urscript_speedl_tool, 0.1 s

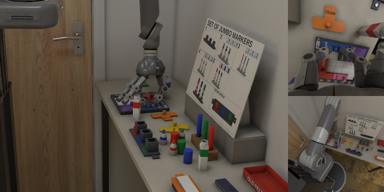R 44 650 1694, 3 98 -18, -91 -5 -41, 19, tips 0 -22 176, 30 124 158, 0 20 178, -30 124 158. Base. Camera 691, 1 35 94, 100 -3 0

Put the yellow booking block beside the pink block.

speedl(in_tool([0.019, 0.004, -0.077, 0.00, 0.00, 0.00]), a=5)
rq_move(217)
set_thumb([0.000, -0.011, 0.000])
set_index([0.000, 0.000, 0.000])
set_middle([0.000, 0.000, 0.000])
set_ring([0.000, 0.000, 0.000])
set_base([0.000, 0.000, 0.00])
